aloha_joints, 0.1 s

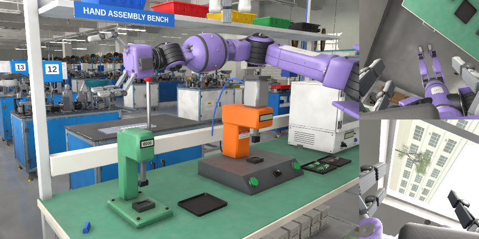R joints 120 69 -94 84 45 0 -35, 832 -69 1316, 77 62 -12, 1 17 98, 128. L joints 159 58 -96 82 -46 106 -122, 485 54 1415, 0 0 -100, 0 -100 0, 128. Torso joints 472. Camera 513 720 1318, 11 -98 -17, -99 -11 0
[2.783, 1.021, -1.679, 1.436, -0.797, 1.847, -2.123, 1.00, 2.096, 1.204, -1.643, 1.472, 0.783, 0.003, -0.609, 1.00, 0.472]

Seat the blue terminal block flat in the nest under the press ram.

[2.785, 1.021, -1.678, 1.436, -0.797, 1.848, -2.122, 1.00, 2.210, 1.113, -1.794, 1.445, 0.904, -0.175, -0.471, 1.00, 0.471]
